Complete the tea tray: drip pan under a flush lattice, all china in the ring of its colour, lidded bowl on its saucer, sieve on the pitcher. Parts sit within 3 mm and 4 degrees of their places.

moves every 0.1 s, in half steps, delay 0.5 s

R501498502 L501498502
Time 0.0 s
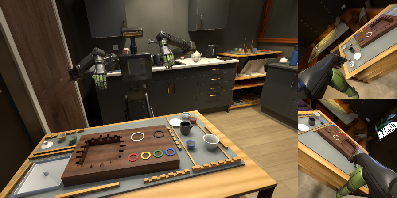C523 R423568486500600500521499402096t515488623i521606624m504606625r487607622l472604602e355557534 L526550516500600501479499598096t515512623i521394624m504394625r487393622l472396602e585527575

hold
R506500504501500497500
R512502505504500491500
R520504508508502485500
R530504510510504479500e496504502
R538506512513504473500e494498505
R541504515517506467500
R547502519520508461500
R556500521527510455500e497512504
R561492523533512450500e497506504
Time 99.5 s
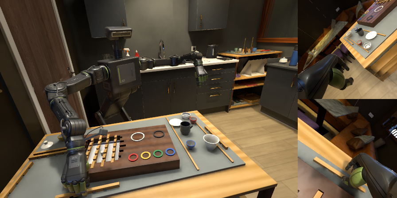C523 R436622340500600500520500402012t515527624i516566625m506543574r490540566l479539559e382557422 L589588513504600496498504600013t515473625i516433626m506456574r490459566l478461559e557557604

R499506503
R500506500
R502502495
R502498490
R503498487
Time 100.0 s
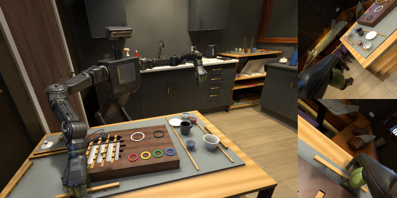C523 R436625340500600500520500402016t515525624i515569626m506543574r490540566l479539559e383558421 L589588513504600496498504600013t515473625i516433626m506456574r490459566l478461559e557557604

R501498488e516496496
hold
R500496504
R497496508
R497492508
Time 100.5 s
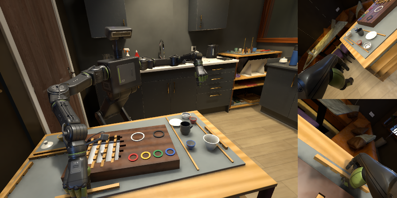C523 R437626339500600500520500402016t515525624i515569626m506543574r490540566l479539559e385558421 L589588513504600496498504600013t515473625i516433626m506456574r490459566l478461559e557557604

R498482505
R499474503
R500474504
R499478507
R498484505
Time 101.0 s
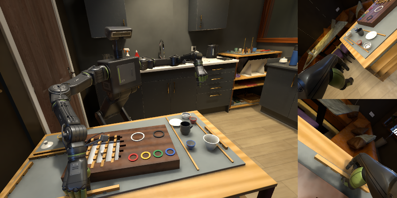C523 R437626338500600500520500402016t515525624i515569626m506543574r490540566l479539559e386558421 L589588513504600496498504600013t515473625i516433626m506456574r490459566l478461559e557557604

hold
hold
hold
hold
R498510505t500506500i500494500
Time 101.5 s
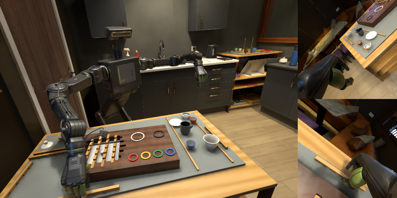C523 R436621339500600500520500402016t515525624i515569626m506543574r490540566l479539559e384556421 L589588513504600496498504600013t515473625i516433626m506456574r490459566l478461559e557557604

R497522508499500498500
R496524506t500506500i501493500
R498520501t500505500i501493500
Rt500504500i501494500
R501500502t500505500i501494500
Rt500503500i501495500
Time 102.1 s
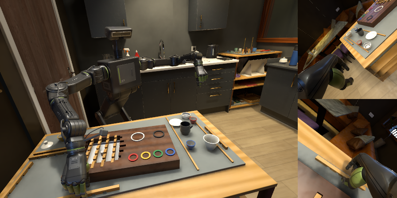C523 R436622340500600500520500402012t515528625i515566626m506543574r490540566l479539559e383556421 L589588513504600496498504600013t515473625i516433626m506456574r490459566l478461559e557557604

Rt500504498i500494498m500500499
Rt501507497i501492496m500500497r500500497l500500498
Rt501508497l501500497
R498498501t501510498i502492498m500500497
R499494503m500500497r500500497l501501497
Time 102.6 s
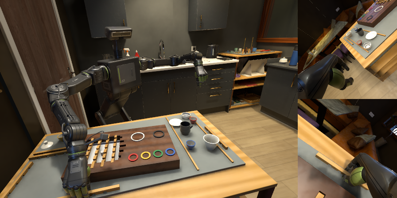C523 R436626340501600500520500402002t515534625i516558626m506543574r490540566l479539559e384558421 L589588513504600496498504600013t515473625i516433626m506456574r490459566l478461559e557557604

R499480503i501491498m500500497
R500462504
R500440513503502501500i501490497m500500497r499500497l500500498
R500422527505502502500
R501420551507502501500
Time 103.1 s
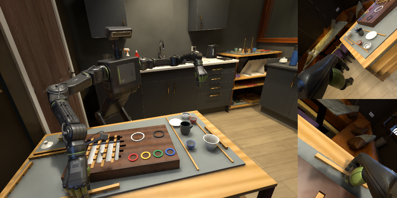C523 R436626340501600500520500402001t515535624i517557626m506544571r490540563l479539557e384558421 L589588513504600496498504600013t515473625i516433626m506456574r490459566l478461559e557557604

R499432574513502503500m500501498r500501499l500501499
R501452591515502504500e462480517 Le503500496
R504470601517504503500e463484519
R503490604519504502500m500500499r500502499l500501499
R502504602519504502500
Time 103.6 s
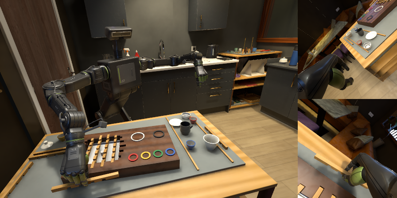C523 R436612344500600502519502402001t515534625i516557626m506544567r490540559l479540553e380554422 L589588513504600496498504600013t515473625i516433626m506456574r490459566l478461559e557557604

R501518596517504503500
R501528582515502504500
R502530557512502501500
R502526530
R500514513504500500500
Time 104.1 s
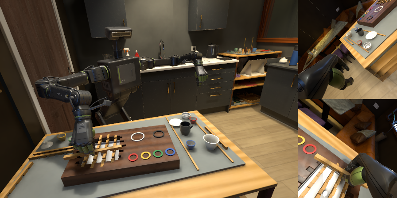C523 R437603370498599516515516402001t515534625i516557626m506545565r490542557l478541552e369550427 L589588513504600496498504600013t515473625i516433626m506456574r490459566l478461559e557557604

hold
R498498501
hold
hold
hold
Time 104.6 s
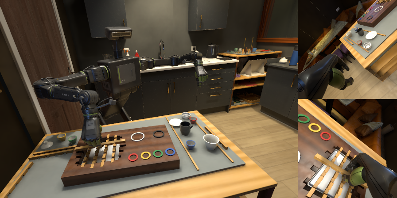C523 R437610386498597525513525404001t515534625i516557626m507545564r490543557l478541552e364552430 L589588513503600496498504600013t515473625i516433626m506456574r490459566l478461559e557557604

hold
R498498501
hold
R498498501
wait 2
R499500503497502499500
R498502501497504499500
R498504501497506499500
R498506501497506499500
R499506503497504499500
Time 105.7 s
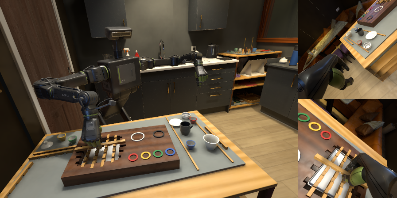C523 R437611386497597526513526404001t515534625i516557626m507545564r490543557l478541552e364552430 L589588513504600496498504600013t515473625i516433626m506456574r490459566l478461559e557557604

R499506503t502509498
R496506502
R496504500499500503500
R496502500
R498502496499500503500
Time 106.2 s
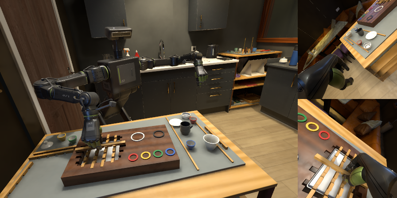C523 R437612386499597524510524403001t515534625i516557626m507545564r490543557l478541552e364552430 L589588513504600496498504600013t515473625i516433626m506456574r490459566l478461559e557557604

R499502498494500501500
R500502504479500497500
R499504507469500496500
R498506510469500496500t502510497i500493498
R498506510473500496500
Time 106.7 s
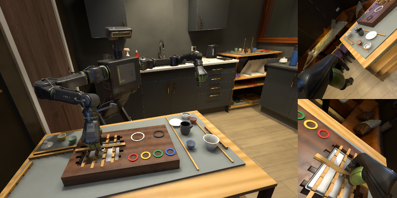C523 R436614386498597523508523403001t516534625i516557626m507545564r490543557l478541552e364552430 L589588513504600496498504600013t515473625i516433626m506456574r490459566l478461559e557557604

R499508507486500498500
R500508504
hold
hold
Rt502508498
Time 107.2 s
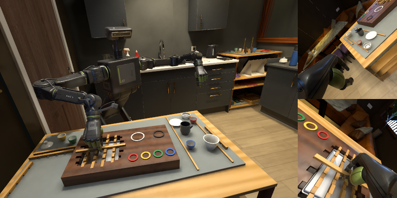C523 R436615386500600504509504400002t516533625i516556626m507545564r490543557l478541552e361553432 L589588513504600496498504600013t515473625i516433626m506456574r490459566l478461559e557557604

R498496501t501504499i501496499
Rt500499500i500501500
R498494501t500497500i500503500
R498482501t500496500i499504500
R494468501499502498500t500488499i499514498m500499503r500499502l500499502
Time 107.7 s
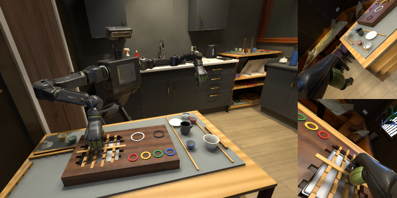C523 R436617387501600498509498400001t516534625i516557627m507545564r490543557l478541552e360554432 L589588513504600496498504600013t515473625i516433626m506456574r490459566l478461559e557557604

R474462493500514500500t500491500i499512499m500498504r500498504l501498503
R450462485500526500500t500495499i500508499m500498505r500499503l501498505
R424472478500540500500i500501500m500498504r500497504
R407482471500550500500t500501500m500501505r500498503l500500504
R399490468500552500500m500500503r500499503
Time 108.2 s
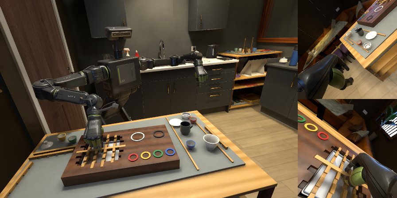C523 R436614386501600498508498400007t515530625i515560627m507544564r490543557l478541552e360554432 L589588513504600496498504600013t515473625i516433626m506456574r490459566l478461559e557557604

R398494466500554500500r500500502l500500502
R401498467503554501500m500501502
R401504467503554501500r500501502
R399506468500552500500
R399508468500552500500
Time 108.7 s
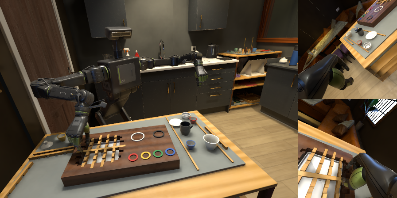C523 R421608381501600498480498402017t515524624i515570625m507542571r490539563l479539557e354553437 L589588513504600496498504600013t515473625i516433626m506456574r490459566l478461559e557557604

R401512469500554500500
R401514469500554500500
R403518468500552500500
R406522469500550500500
R414528472501546502500
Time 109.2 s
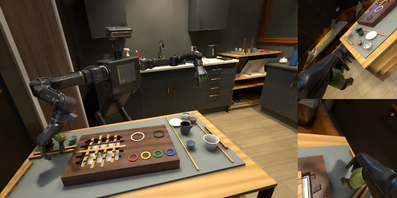C523 R390608371501600499430500428017t515524625i515570625m507543574r490540566l479539559e350553441 L589588513504600496498504600013t515473625i516433626m506456574r490459566l478461559e557557604

R426532477499540503500
R453530486498526501500
R475524495498512501500
R490512498498504501500
hold
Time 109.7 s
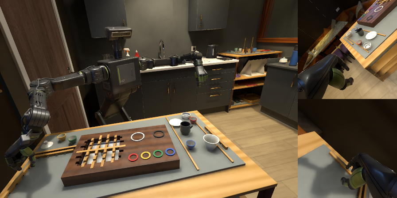C523 R363614362501600500404501471017t515524625i515570625m507543574r490540566l479539559e353554438 L589588513504600496498504600013t515473625i516433626m506456574r490459566l478461559e557557604

R501496502500500500500
hold
R501500502t500506500i500495500
R504508503
R504518503t500506500i500495500
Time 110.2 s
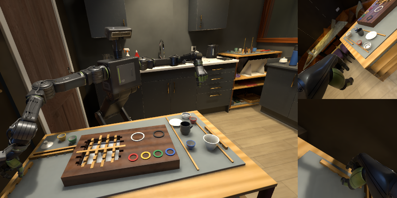C523 R354621358501600499401501488017t515524625i515570625m507543574r490540566l479539559e358555434 L589588513504600496498504600013t515473625i516433626m506456574r490459566l478461559e557557604

R502520504t499505500i500495500
R499518503t499504500i500495500
R499510503t500505500i501495500
Rt500505500i501494500
Rt500505500i500495500
Rt500502499i500498499
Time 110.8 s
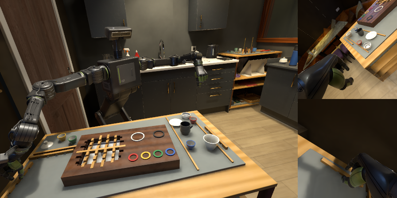C523 R354624358501600500401501488009t515530625i515565626m507543574r490540566l479539559e358555434 L589588513504600496498504600013t515473625i516433626m506456574r490459566l478461559e557557604

Rt501507498i501495498m500500499r500500499l500500499
Rt501508497i501493497m500500497r500500497l501500497
Rt501509497i501492497
R501494502i501492498m500500497r500500497
R503482501m500500497r500500497l500500498
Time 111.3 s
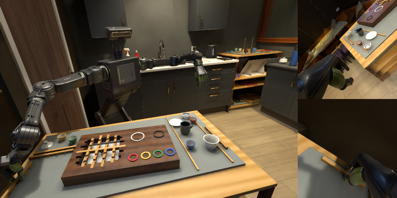C523 R354626359501600499401500488001t515535625i516559626m507543574r490540566l479539559e359556433 L589588513504600496498504600013t515473625i516433626m506456574r490459566l478461559e557557604

R505466502500498500500m500500497l500500498
R525450505499486503500t500507498m500500497r500500497l500500498
R549440509500474504500
R573446512499462507500m500500497r500501498l500501498
R588456514497454508500
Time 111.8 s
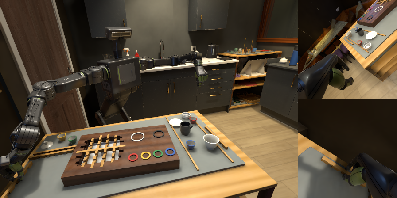C523 R354626359501600499401501488000t515536624i516559626m507544571r490540563l479539556e359556433 L589588512504600496498504600013t515473625i516433626m506456574r490459566l478461559e557557604

R598464516496448506500
R598472518496446506500t501507498m500501498r499501499l500501499
R600480517495446507500
R600484517495446507500
R600486517494446505500
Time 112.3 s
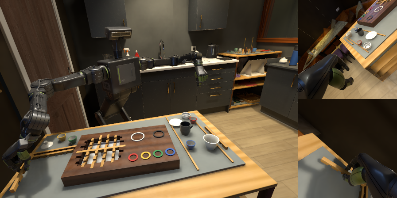C523 R364614360497600499405497470000t515536624i516558626m507544567r491540559l479540554e355554436 L589588513504600496498504600013t515473625i516433626m506456574r490459566l478461559e557557604

R600490517493446504500
R600494517493444504500
R600496517492444502500
R598498518492446502500
R596502517491446500500
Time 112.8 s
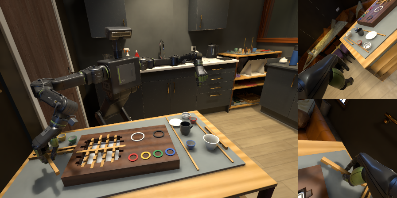C523 R394607364492599490436487424001t515536624i516558626m507545564r490542558l478541552e354554437 L589588513504600496498504600013t515473625i516433626m506456574r490459566l478461559e557557604

R589508516491450500500
R576512513493458499500
R552514510495470498500
R530516507497482499500
R511510504
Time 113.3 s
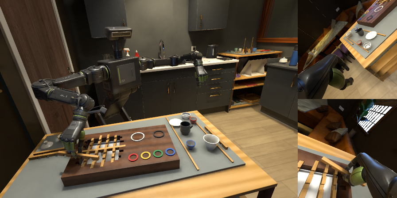C523 R419606368495598481478480404001t515536624i516558626m507545564r490542558l478541552e358554434 L589588513504600496498504600013t515473625i516433626m506456574r490459566l478461559e557557604

R501500502499498498500
hold
hold
R498498501e501494497
R498502501496502500500e503496496
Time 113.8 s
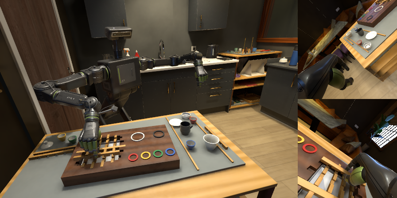C523 R438610371503597475513475404001t515536624i516558626m507545564r490542558l478541552e361556432 L589588513504600496498504600013t515473625i516433626m506456574r490459566l478461559e557557604

R496506502490504498500e504500498
R497508504490504498500
R497504504493504499500
R497506504496502500500
R499508503
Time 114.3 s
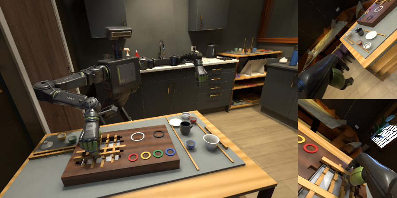C523 R438610371504596474513474404001t515536624i516558626m507545564r490542558l478541552e361555432 L589588513504600496498504600013t515473625i516433626m506456574r490459566l478461559e557557604

R501506502501500497500
R503504501500500496500
R500500504
R499500507502500499500
R496500502514500502500
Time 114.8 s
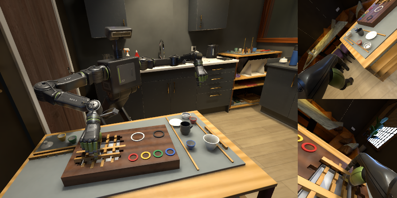C523 R438613371504594467510467406001t515536624i516558626m507545564r490542558l478541552e362556431 L589588513504600496498504600013t515473625i516433626m506456574r490459566l478461559e557557604

R498502496526500503500
R499506494530500503500
R498508492530500503500
R499504494521500503500
R499502498510500502500
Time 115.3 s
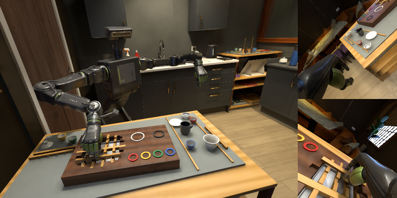C523 R438614371505595469509469405001t515536624i516559626m507545564r490542558l478541552e362556431 L589588513504600496498504600013t515473625i516433626m506456574r490459566l478461559e557557604

hold
hold
R498502501t501506498i501495498
R498500501t500502499i500498499
Rt500499500i500501500
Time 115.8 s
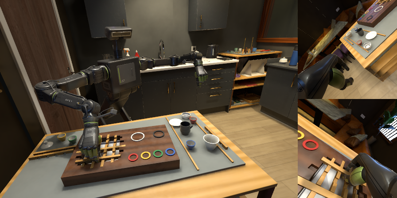C523 R438615370503600493510492401001t515535624i516557626m507545564r490542558l478541552e365555430 L589588513504600496498504600013t515473625i516433626m506456574r490459566l478461559e557557604

R498498501t500497500i500503500
R498486501t500496500i499505500
R502468504500498500500t500497500
R512450519500492500500t500499500m500500501r500500501l500500501
R523440537500484500500m500500502r500500502l500499504
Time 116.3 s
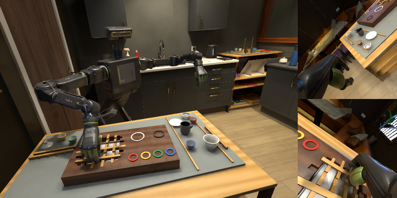C523 R438615370503600493510493401002t515534624i516557625m507545564r490542558l478541552e365555429 L589588513504600496498504600013t515473625i516433626m506456574r490459566l478461559e557557604

R537440555501476502500m500497505l500499503
R546448569503470501500m499499504r500497504l500500503
R551454575503466501500r500498504l500500502
R552460577503466501500m500500502
R555466578503466501500m500500502r500500502l500500502
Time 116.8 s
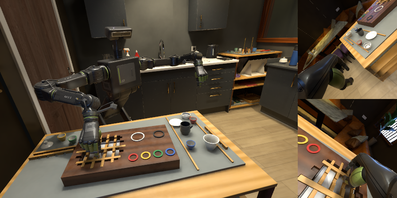C523 R440608373503600494514493401008t514531624i515562625m507545565r490541558l478541553e364554430 L589588512504600496498504600013t515473625i516433626m506456574r490459566l478461559e557557604

R556468579503464501500m500500502r500500502e521486487 Le502500499
R554472580503464501500m500500502l501500501
R554474580503464501500m500500502r500501501
R555476582504464503500m500500502r500501501l501499501
R555478582501464502500m500500502
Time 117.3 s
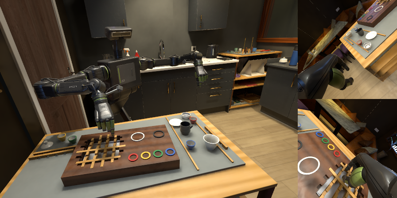C523 R454595392503600496542495410007t515531624i515563625m506543570r490539563l478540557e365552430 L589588513504600496498504600013t515473625i516433626m506456574r490459566l478461559e557557604

R557482581501464502500
R557484581503462501500m500501502e555486481
R551486575503466501500e555484484
R542492566501472502500e549484486
R531496549500478500500e540494491
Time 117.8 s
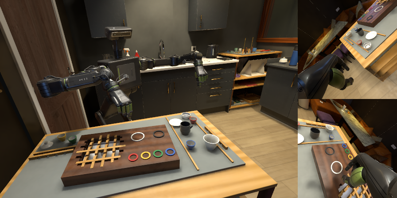C523 R469588415502600499571498429007t515531624i515563625m506543572r490540566l479540559e373550425 L589588513504600496498504600013t515473625i516433626m506456574r490459566l478461559e557557604

R520498530500486500500e526500494
R507498514502494499500e513498498
R499498503502498499500
hold
hold
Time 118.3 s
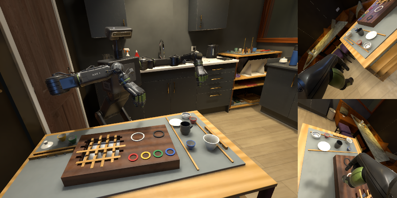C523 R483585435500600499589500455007t515531624i515563625m507544575r490540566l479539559e387546420 L589588513503600496498504600013t515473625i516433626m506456574r490459566l478461559e557557604

hold
R498498501
B500501498
B500502491
B501504480
B502506469
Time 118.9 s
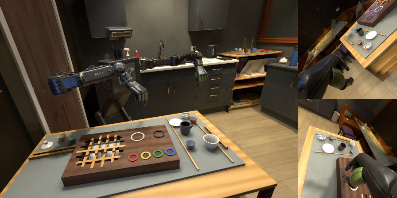C523 R485585438500600500591500459007t515531624i515563625m507544575r490540566l479539559e391545420 L589588513503600496498504600013t515473625i516433626m506456574r490459566l478461559e557557604

B502507460
B502509452
B503511445
B503512438
B503513432
B504514426
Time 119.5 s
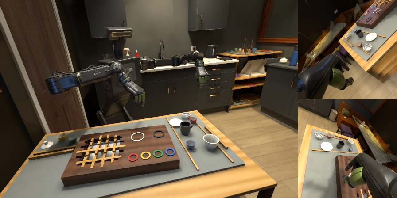C523 R480585436500600500589500454007t515531624i515563625m507544575r490540566l479539559e385545423 L588588505503600496503504600013t515473625i516433626m506456574r490459566l478461559e562557598

B504514423
B504514422
B504515422
B505515422
B504514425
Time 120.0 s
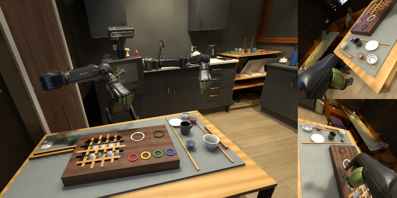C523 R464585432500600500578500438007t515531624i515563625m507544575r490540566l479539559e366545441 L583588480502600495523504597013t515473625i516433626m506456574r490459566l478461559e576557573

B504514428
B503513433
B503511440
B503510447
B502509455
